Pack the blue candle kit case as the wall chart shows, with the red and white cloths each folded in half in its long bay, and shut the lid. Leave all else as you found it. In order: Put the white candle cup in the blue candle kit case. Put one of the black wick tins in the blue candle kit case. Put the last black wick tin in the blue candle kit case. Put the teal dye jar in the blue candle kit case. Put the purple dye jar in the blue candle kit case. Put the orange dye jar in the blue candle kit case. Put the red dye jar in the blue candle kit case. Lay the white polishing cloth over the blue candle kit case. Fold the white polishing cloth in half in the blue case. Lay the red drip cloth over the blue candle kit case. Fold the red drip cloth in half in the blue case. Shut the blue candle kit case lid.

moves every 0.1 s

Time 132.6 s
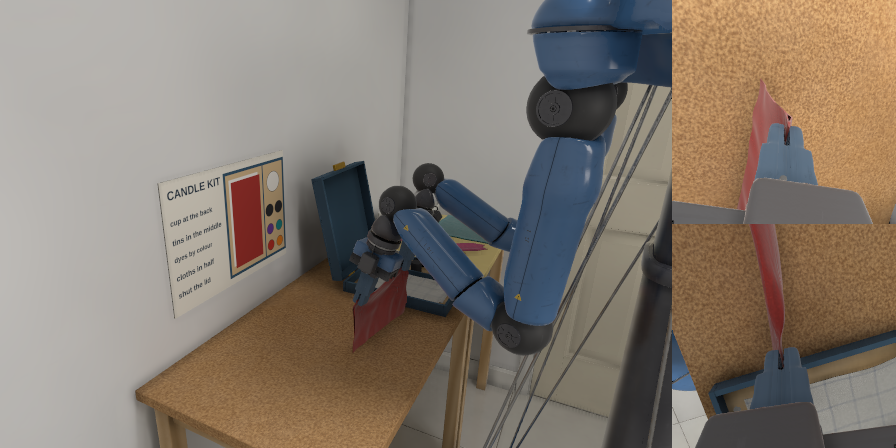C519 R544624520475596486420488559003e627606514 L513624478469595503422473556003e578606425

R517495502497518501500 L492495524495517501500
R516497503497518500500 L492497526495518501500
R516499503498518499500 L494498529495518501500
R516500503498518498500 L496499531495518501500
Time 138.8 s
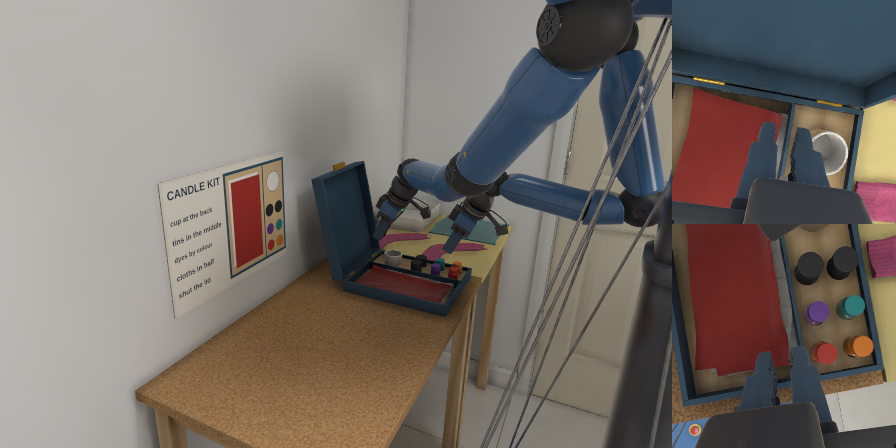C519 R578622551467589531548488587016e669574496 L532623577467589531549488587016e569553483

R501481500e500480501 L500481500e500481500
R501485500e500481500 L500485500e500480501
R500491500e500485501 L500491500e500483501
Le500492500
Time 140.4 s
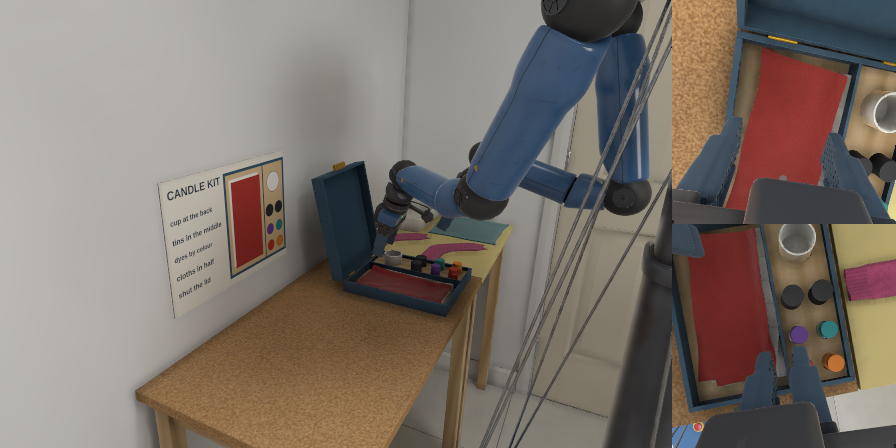C519 R574609562469591528549490587016e659569498 L534625551484596525549486586074e569560463

R479472540496500497540 L527519472496502491500
R474470535496500497540 L534519480496501491500
R469469528496500497540 L538518486496501492500
R464468522497501497540 L540517490496501492500
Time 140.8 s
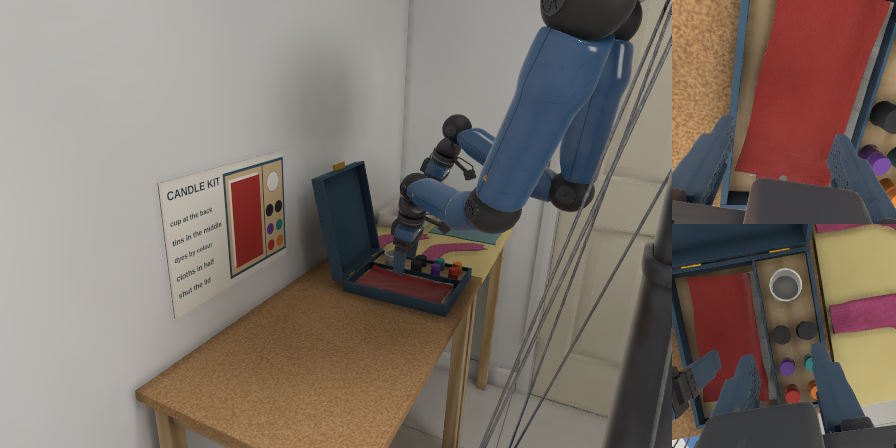C519 R562596576473594522548493587051e637572514 L550633543497598519549485586078e573564455

R460468516497501497538 L541517492497501492500
R458468511497500497500 L539517493497501493500
R457469508497500497500 L531519493498501494500
R456470506497500498500 L522519495498501495500
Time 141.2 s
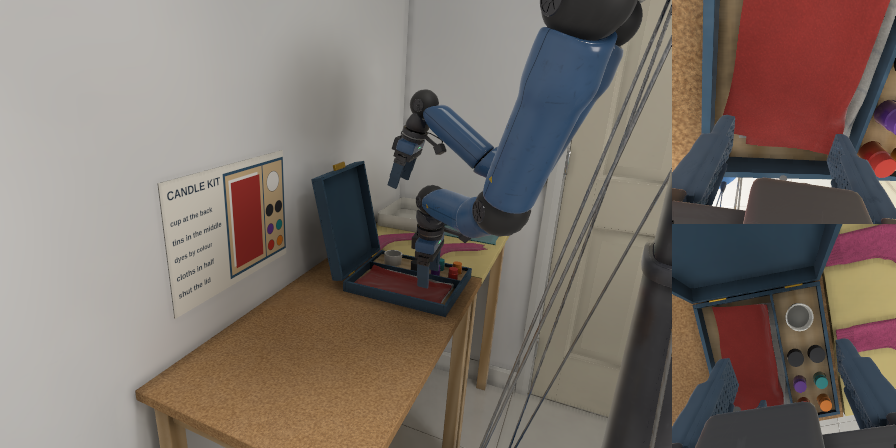C519 R543582581478596518549495587082e616567529 L565641540507599516548483586078e576565454

R455470506497500499500 L513520496
R455471507498500500500 L507519498
R455474510498500500500 L503516499
R454478514497501498500 L500512499
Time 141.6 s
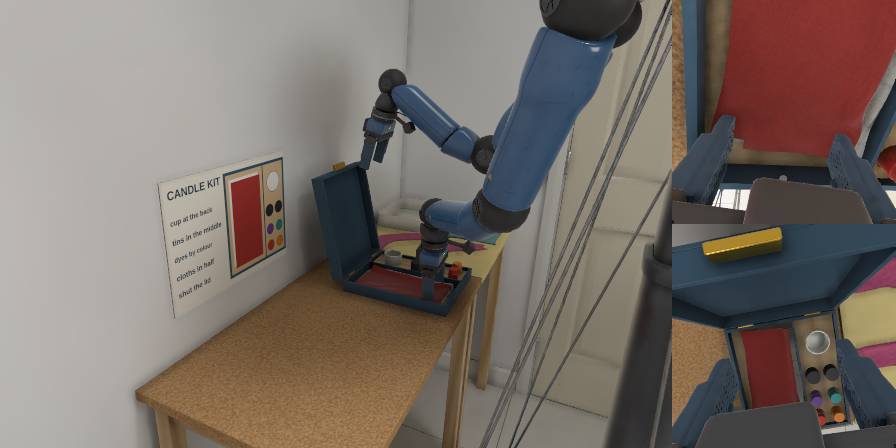C519 R526571584479597515549497587082e596556539 L568649539508599515548483586078e577564456

R454484517495501496500 L499510499
R457489518495500496500 L499510499
R468493515497500498500 L500507499
R481497511499500499500 L500503500
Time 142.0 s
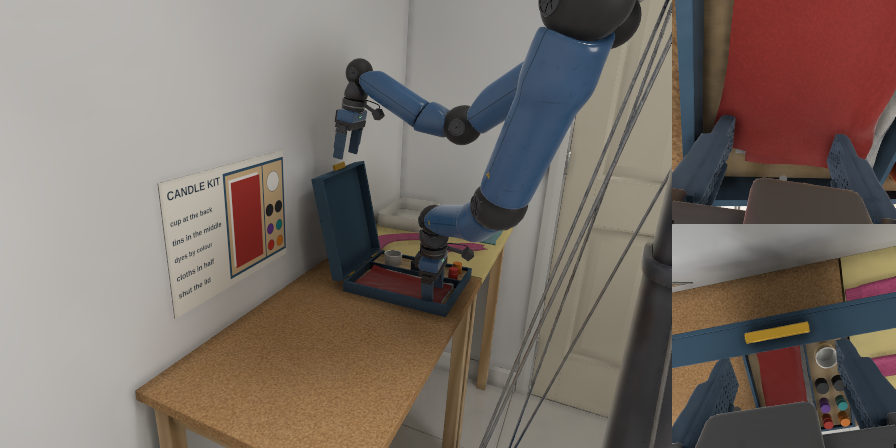C519 R507566592485599509549500587082e580538547 L567653539508599515548483586078e576563458

R492499505
hold
hold
hold
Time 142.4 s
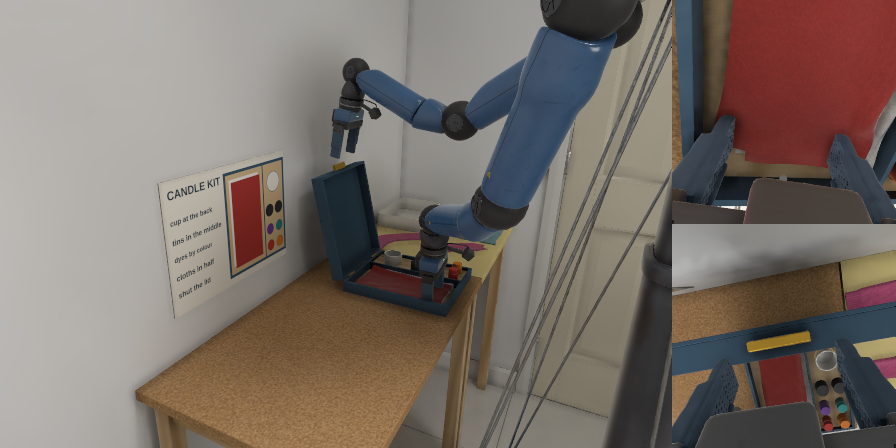C519 R506566592485598509549500587082e578536548 L567653539508599515548483586078e576563458

hold
hold
L503501501
L506501503501499500500
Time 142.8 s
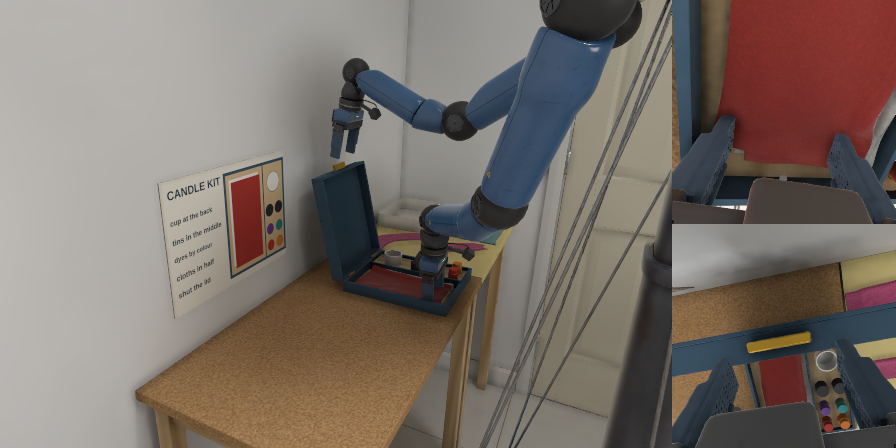C519 R506566592485598509549500587082e579536548 L568653539508599515548483586078e576563458

L507500504501498499500
L508500504500498499500
L508500504500498500500
L507500504500498500500
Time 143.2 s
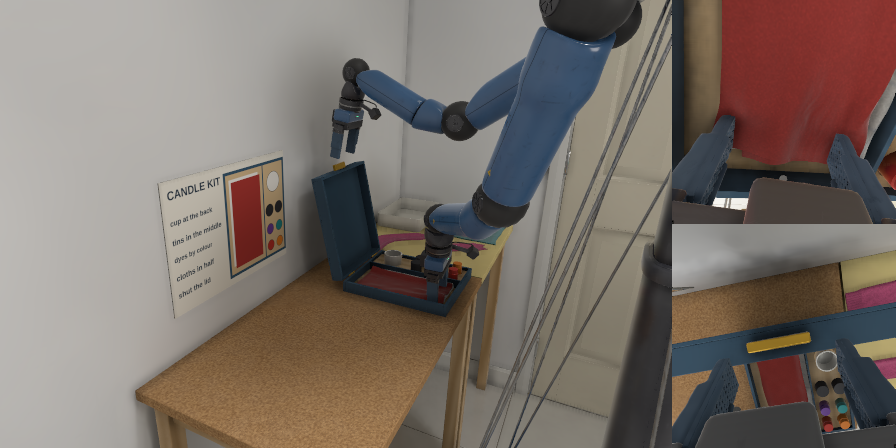C519 R506566592485598509549500587082e579536548 L571653541507599515545484588078e577562459

L506500504
L506498504501499500500
L504489502501499500500
L500478500
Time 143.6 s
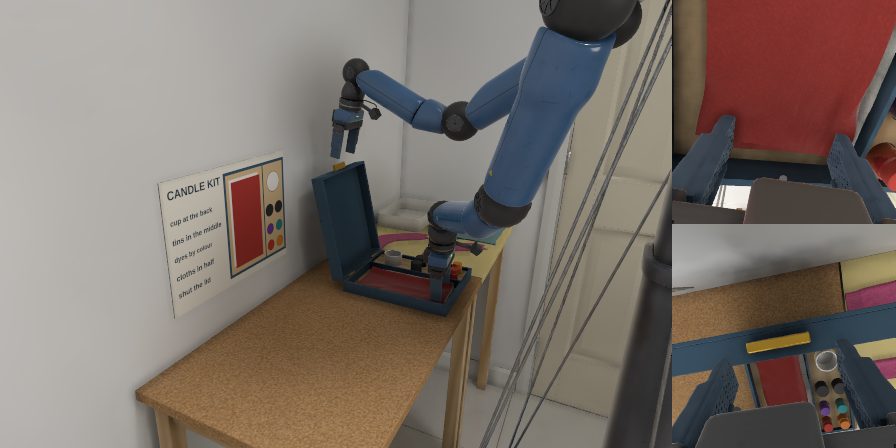C519 R506566593485598509549500587082e579536548 L573649542507599515544483588078e578563459

L494471496
L487469490499500502500
L475473481498500504500
L463479473498501506500
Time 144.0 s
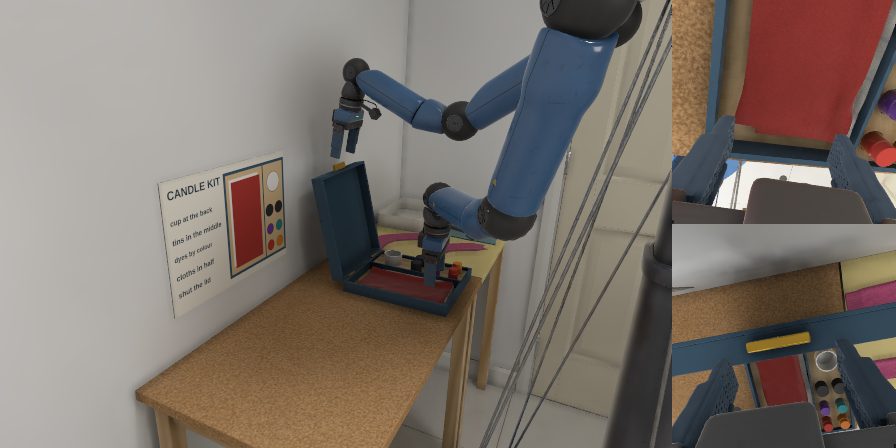C519 R506566592485598509549500587082e579536548 L567638538504599514544485588078e578566452

R500500500 L457484469498501507500
L455485468498501507500
L455485468497501507500
L456485468497501507500
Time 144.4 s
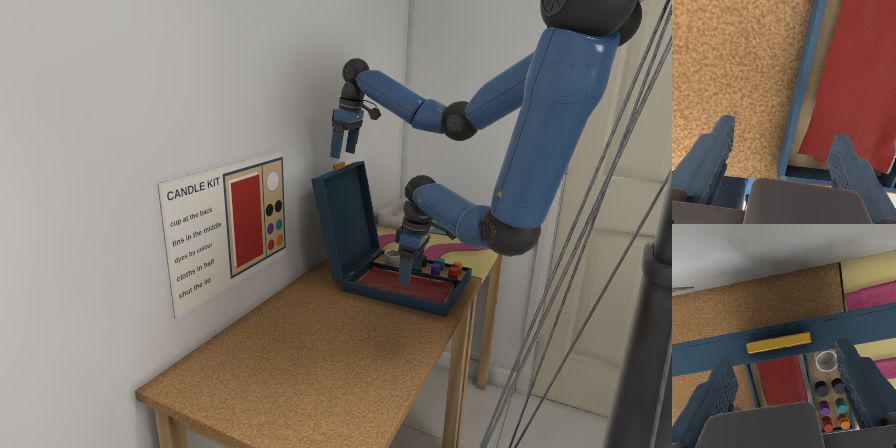C519 R506566592485598509549500587082e579536548 L546630522494599511547493588078e576569441

L457485469498501507500
L460486471498501507500
L470490478498501505500
L481494486498501503500
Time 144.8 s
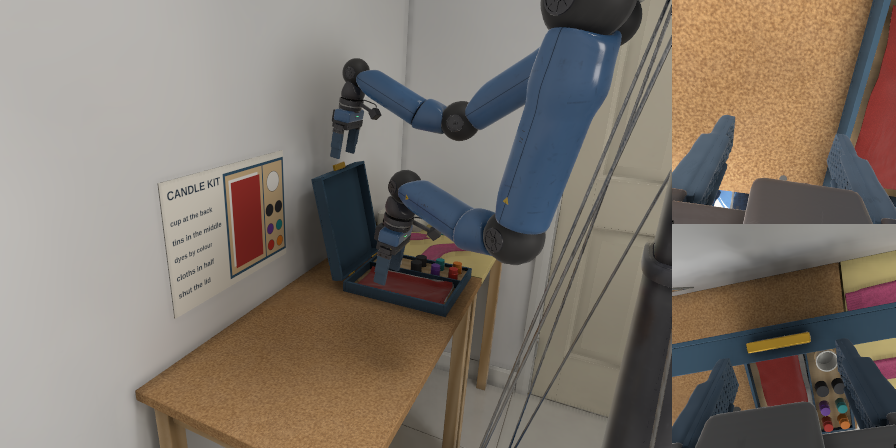C519 R506566592485598509549500587082e579536548 L531625511486599509549499587078e576570435

L491497493499500502500
hold
L500500500
hold
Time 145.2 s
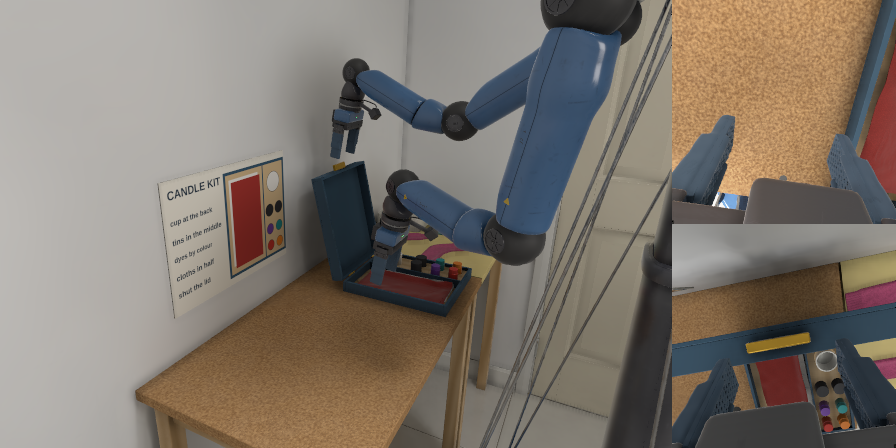C519 R506566593485598509549500587082e579536548 L529625510485598508549500587078e575570434

R499501500
R496508499
R494515498
R495518499
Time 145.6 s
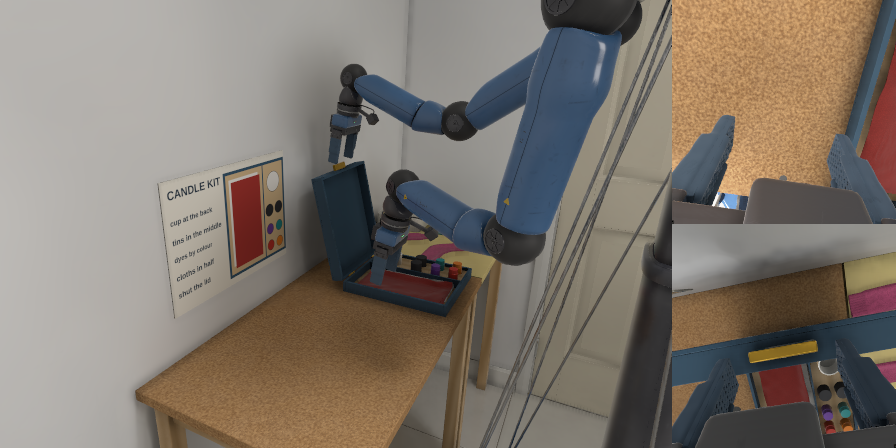C519 R504570592485598509549500587082e578536548 L529625510485598508549500587078e575570434

R496516501500500500469
R498511501
R499506500
R500502500
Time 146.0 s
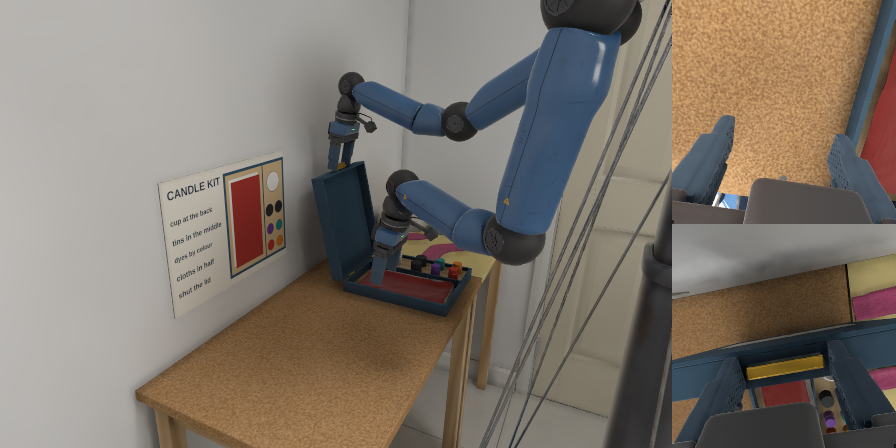C519 R503575593485599509549500587062e578536548 L529625510485598508549500587078e575570434

hold
hold
R507498496501500502500
R515496491502500504500
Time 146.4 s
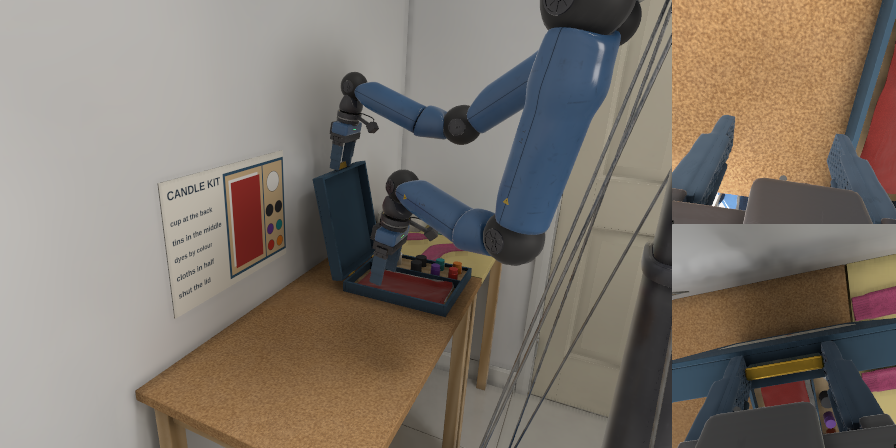C519 R505574592483598510549500587060e580538547 L529625510485599508549500587078e575570434

R525494485502500505500
R534494481502500505500
R538496478503500505500
R538498478503500505500
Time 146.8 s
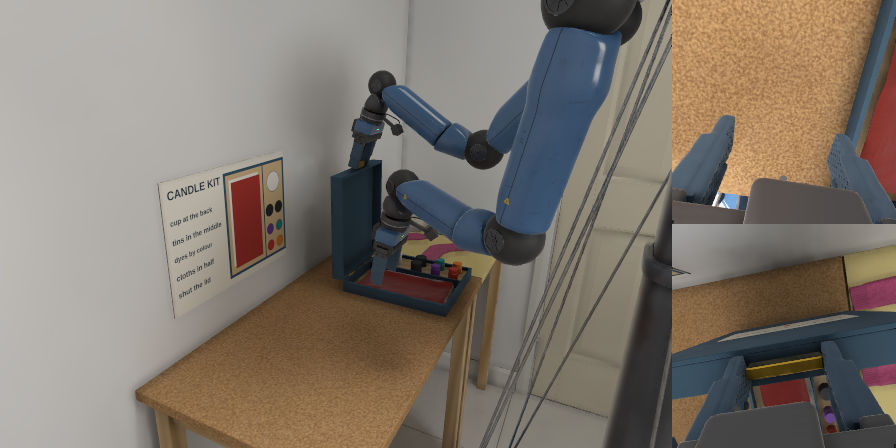C519 R517572585475596514549500587060e592552540 L529625510485599508549500587078e575570434

R537502478503500505500
R536504479503501505500
R536507479502501504500
R536509479501500503500
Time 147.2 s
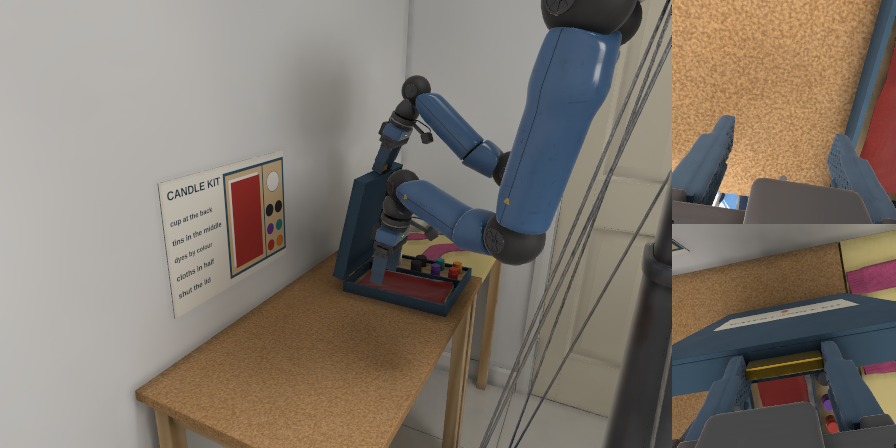C519 R533573576467592519549500587060e609564531 L529625510485599508549500587078e575570434

R536512478501500502500
R535514479501501501500
R534517479
R533519480
